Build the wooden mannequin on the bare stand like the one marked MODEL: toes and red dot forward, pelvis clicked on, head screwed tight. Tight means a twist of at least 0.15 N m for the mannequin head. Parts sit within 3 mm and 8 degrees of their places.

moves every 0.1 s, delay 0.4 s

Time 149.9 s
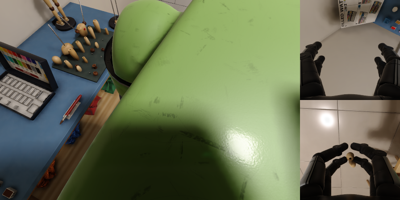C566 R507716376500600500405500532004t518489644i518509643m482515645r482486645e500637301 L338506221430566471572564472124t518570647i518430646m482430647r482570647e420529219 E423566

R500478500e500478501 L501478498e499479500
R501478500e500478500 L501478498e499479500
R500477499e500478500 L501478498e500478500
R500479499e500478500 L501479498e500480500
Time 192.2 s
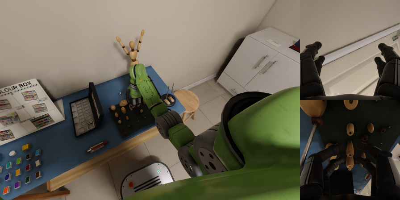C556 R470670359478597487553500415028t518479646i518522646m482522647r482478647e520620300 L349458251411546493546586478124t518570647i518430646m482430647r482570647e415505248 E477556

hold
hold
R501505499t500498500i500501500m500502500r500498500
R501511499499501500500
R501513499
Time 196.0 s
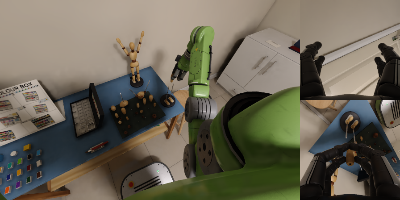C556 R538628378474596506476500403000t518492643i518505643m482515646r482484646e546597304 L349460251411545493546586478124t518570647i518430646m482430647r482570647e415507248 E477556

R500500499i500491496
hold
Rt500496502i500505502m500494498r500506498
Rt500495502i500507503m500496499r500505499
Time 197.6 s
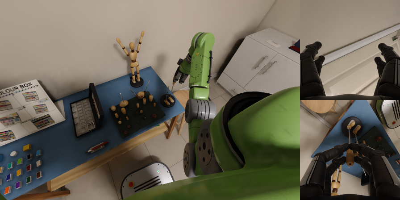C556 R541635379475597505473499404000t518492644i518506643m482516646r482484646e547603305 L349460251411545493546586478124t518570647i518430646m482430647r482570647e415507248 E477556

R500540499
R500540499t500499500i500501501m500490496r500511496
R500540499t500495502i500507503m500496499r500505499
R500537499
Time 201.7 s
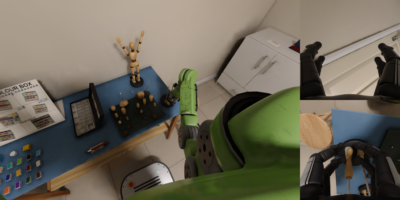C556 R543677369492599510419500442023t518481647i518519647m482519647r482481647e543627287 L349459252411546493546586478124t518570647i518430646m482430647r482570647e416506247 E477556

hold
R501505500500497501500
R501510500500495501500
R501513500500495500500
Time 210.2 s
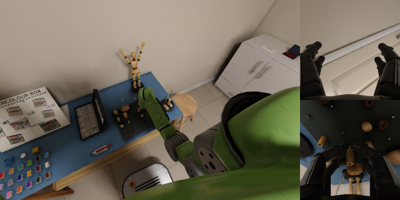C556 R491695366494596525403500476000t518492643i518507642m482516646r482484646e530637281 L349459251411546493546586478124t518570647i518430646m482430647r482570647e416506248 E477556

R529447500500517500500t500501500i500499500m500491497r500509497
R537446503500519500500t500507497i500491496m500485494r500515494
R543447507499520500500i500490496m500484494r500516494
R546450510499521500500
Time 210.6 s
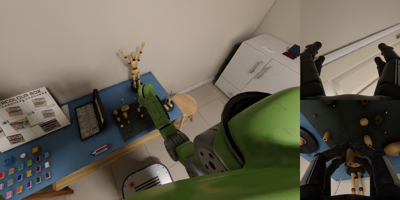C556 R492686365495596526402500482002t518490644i518508643m482516646r482483646e530636281 L349459251411545493546586478124t518570647i518430646m482430647r482570647e416506248 E477556

R547453511499520499500t500501500i500499500m500488496r500512496
R546459511499518499500t500495502i500507503m500497499r500503499
R540467509499515499500
R529481506499510499500t500497501i500504501m500495498r500506498
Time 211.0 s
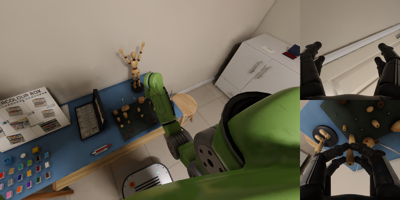C556 R506664367501596527400499508000t518493643i518506642m482516646r482484646e532632283 L349459251411545493546586478124t518570647i518430646m482430647r482570647e416506248 E477556

R518491503499505499500t500503499i500495498m500488496r500512496
Rt500507497i500490495m500484494r500516494
Ri500491496
hold
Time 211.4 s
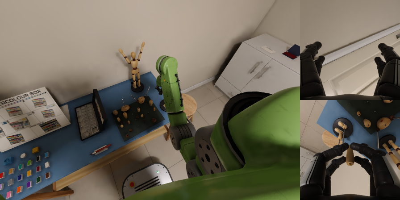C556 R523647371507596525405499532004t518489645i518510644m482517646r482483646e534624289 L349459251411545493546586478124t518570647i518430646m482430647r482570647e415506248 E477556

Rt500497502i500504502m500493498r500507498
R501503498t500495502i500508503m500497499r500503499
R500510495t500495502i500507503e501502492
R500513494t500500499i500500499m500492497r500509497e501504491
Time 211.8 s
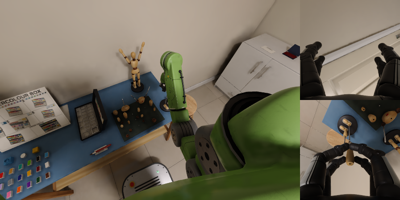C556 R528645372509597524407500537000t518493643i518505642m482516646r482484646e535622291 L349459251411545493546586478124t518570647i518430646m482430647r482570647e415506248 E477556

R500511495t500506497i500491496m500485494r500515494e501505494
R501508498t500507497i500490496m500484494r500516494e500505498
R501506500e500504501 Le499500501
R502506501t500501500i500499500m500488495r500512495
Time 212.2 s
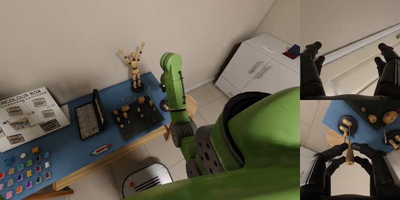C556 R528647371509597524407500537007t518489645i518511645m482516646r482483646e535623289 L349459251411545493546586478124t518570647i518430646m482430647r482570647e415506248 E477556

R501505501t500495502i500508503m500497499r500503499
R501504500t500495502
Rt500497501i500504501m500495498r500506498
R501500499t500504499i500495498m500488496r500512496
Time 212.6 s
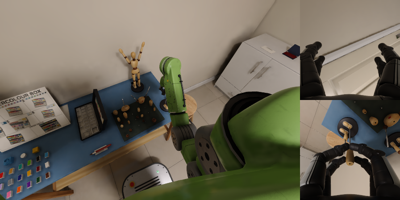C556 R528651371509597524407500537000t518493643i518505642m482515646r482484646e535624288 L349459251411546493546586478124t518570647i518430646m482430647r482570647e415506248 E477556

Rt500507497i500489496m500484494r500516494
Rm500485494
Ri500494498
R501505499t500497501i500504501m500494497r500507497
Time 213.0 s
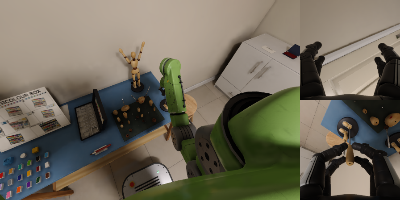C556 R528653371509597524407500537008t518488645i518512645m482516646r482483646e535625288 L349459251411545493546586478124t518570647i518430646m482430647r482570647e415506248 E477556

R501515499t500495502i500508503m500497499r500503499
R501526499m500497499
R500532499500500500500t500501500i500501500m500491497r500509497
R500536499t500506497i500491496m500485494r500515494
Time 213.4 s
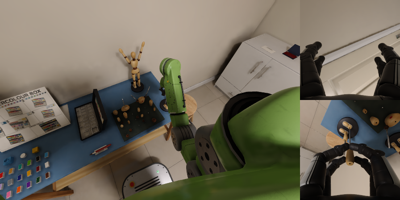C556 R528653371509597524407500537000t518493643i518505642m482515646r482484646e535625288 L349459251411545493546586478124t518570647i518430646m482430647r482570647e415506248 E477556

R501536499t500507497i500489495m500485494r500516494
R501536499m500485494r500515494
R501536499t500501500i500498500m500488496r500512496
R500535498t500494502i500507503m500497499r500503499
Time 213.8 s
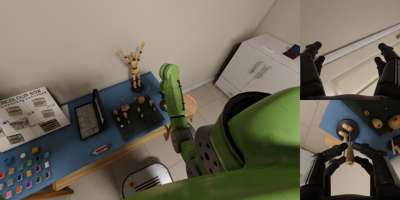C556 R528662371509597524407500537007t518489645i518512645m482516646r482484646e536630286 L349459251411545493546586478124t518570647i518430646m482430647r482570647e415506248 E477556

R500532498
R500526499t500497501i500504501m500495498r500505498
R501517499t500504499i500495498m500488496r500512496
R501509498t500508497i500490495m500485494r500516494
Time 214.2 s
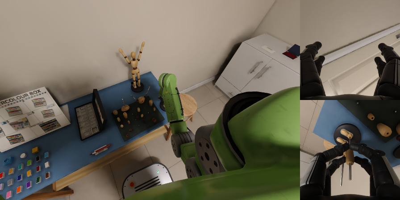C556 R528677371509597523407500537000t518493643i518506642m482515646r482484646e536635283 L349459251411546493546586478124t518570647i518430646m482430647r482570647e415506248 E477556

Ri500491496
hold
Rt500497501i500504502m500493498r500506498
R500500499t500494502i500507503m500497499r500502499
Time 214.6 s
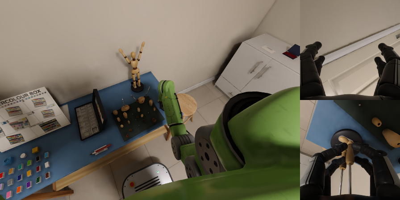C556 R528688371509597524407500537005t518489645i518510644m482516646r482484646e537637281 L349459251411545493546586478124t518570647i518430646m482430647r482570647e415506248 E477556

Ri500508503m500498499
Rt500493502i500509503m500501500r500499500
Rt500491502i500510502m500504501r500496501
Rt500491502i500509502m500506501r500495501
Rt500494501i500506501r500495501
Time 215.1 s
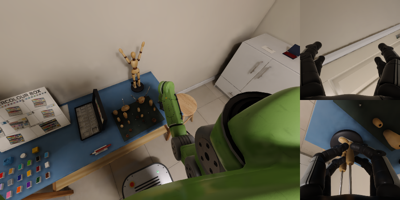C556 R528689371509597524407500537005t518489644i518510644m482516646r482484646e537637281 L349459251411545493546586478124t518570647i518430646m482430647r482570647e415506248 E477556

Rr500497500
Rm500501500
hold
R501493499
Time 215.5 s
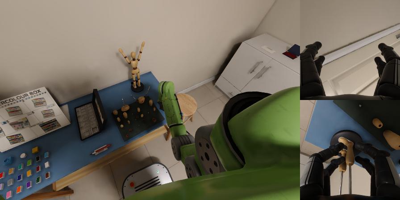C556 R527689371509597524407500537025t518479647i518520647m482520647r482480647e537637281 L349459251411545493546586478124t518570647i518430646m482430647r482570647e415506248 E477556

R501481499
R501467499
R500454500
R500446500t500499500i500501500m500501500r500499500
R500443500
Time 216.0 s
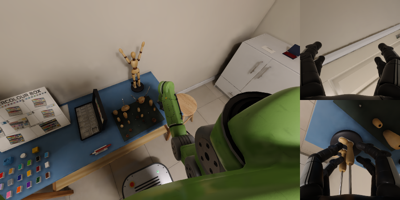C556 R528689371509597524407500537028t518478647i518522647m482522647r482478647e537637281 L349459251411545493546586478124t518570647i518430646m482430647r482570647e415506248 E477556

R492450494499497500500
R473466482497491500500
R457485472496480501500
R451501468495468501500
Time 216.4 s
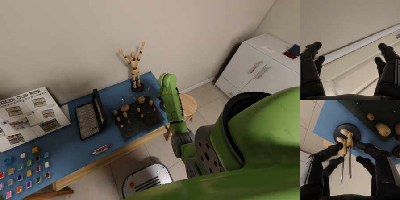C556 R528672371509597524407500536028t518478647i518522647m482522647r482478647e536634283 L349459251411545493546586478124t518570647i518430646m482430647r482570647e415506248 E477556

R452512467495460500500
R453519467494457500500e498499484
R455523468494457500500
R457526468495457499500
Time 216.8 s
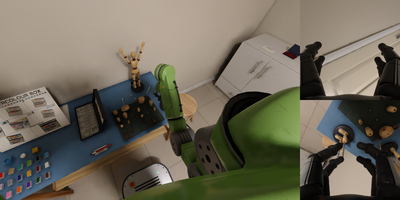C556 R518657364506597523403500524029t518477647i518522647m482523647r482477647e534629283 L349459251411545493546586478124t518570647i518430646m482430647r482570647e415506248 E477556

R459529467496457498500
R460530466496456498500
R460530466496456497500
R461530465497457497500
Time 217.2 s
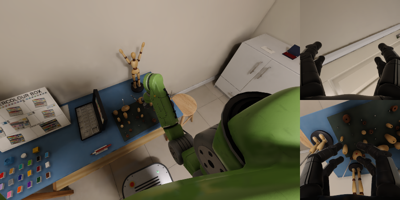C556 R498665352495599516406501467030t518477647i518522647m482523647r482477647e533630277 L349460251411545493546586478124t518570647i518430646m482430647r482570647e415507248 E477556

R461530465498457496500
R462530464498457496500
R462528464498461497500
R464526464499470497500
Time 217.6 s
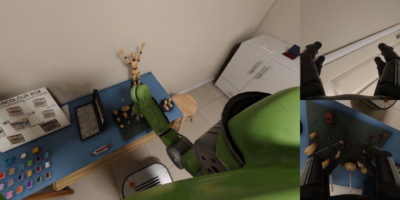C556 R482677338493600506442501419030t518477647i518522647m482523647r482477647e531631274 L349460251411545493546586478124t518570647i518430646m482430647r482570647e415507248 E477556

R470523469500482498500
R480518478500492500500
R489512487
hold
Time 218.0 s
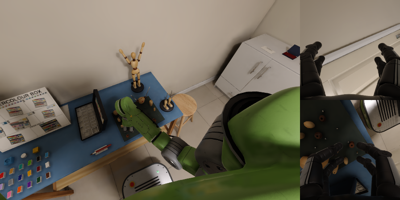C556 R466689324498600500497500400030t518477647i518522647m482523647r482477647e526632274 L349460251411546493546586478124t518570647i518430646m482430647r482570647e415507248 E477556

hold
hold
R501500499
R502503499
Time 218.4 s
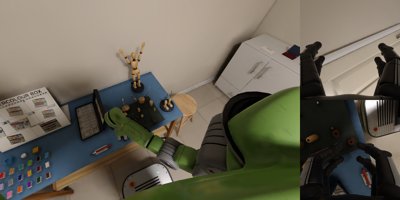C556 R457697314500600500513500401030t518477647i518522647m482523647r482477647e522633274 L349460251411546493546586478124t518570647i518430646m482430647r482570647e416507248 E477556

R503509498
R503513498
R502514499
R501510500
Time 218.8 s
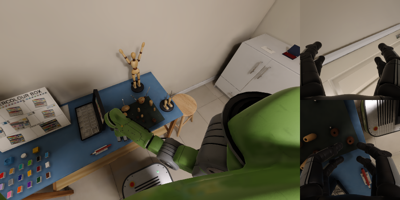C556 R456697314500600500513500401030t518477647i518522647m482523647r482477647e522634273 L349460251411545493546586478124t518570647i518430646m482430647r482570647e415507248 E477556

R501507500
R501504500t500506500i500494500m500495500r500505500
hold
Rt500506500m500495500r500505500
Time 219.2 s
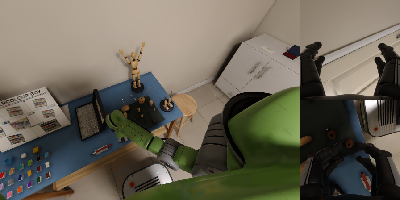C556 R457702314500600500513500401030t518477647i518522647m482523647r482477647e522635273 L349460251411546493546586478124t518570647i518430646m482430647r482570647e415507248 E477556

Rt500501499i500498499m500498499r500502499
Rt500505498i500493498m500493498r500507498
Rt500505498i500492497m500493498r500507498
R501497500i500493498
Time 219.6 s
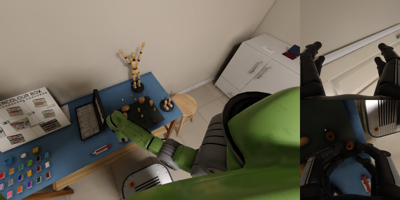C556 R457704314500600500513500401023t518481647i518520647m482520647r482480647e522635273 L349460251411546493546586478124t518570647i518430646m482430647r482570647e415507248 E477556

R501493500
R503485500
R506476503
R514468509501504500500
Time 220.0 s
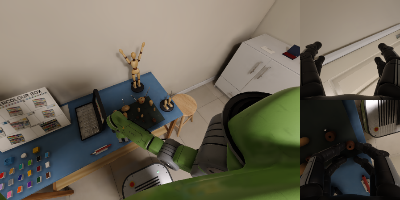C556 R457704314500600500513500401017t518484646i518517646m482514645r482486645e522635273 L349460251411546493546586478124t518570647i518430646m482430647r482570647e415507248 E477556

R527462519501513500500
R538459528501522500500
R544460535500530500500
R547462539500534500500
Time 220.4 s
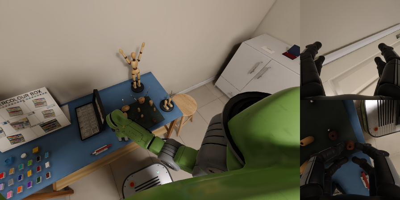C556 R458698314499600500513500401017t518484646i518517646m482512645r482488645e523634273 L349460251411546493546586478124t518570647i518430646m482430647r482570647e415507248 E477556

R548464542501535500500
R548466543501536500500
R547468543500536500500
R548469545500536500500
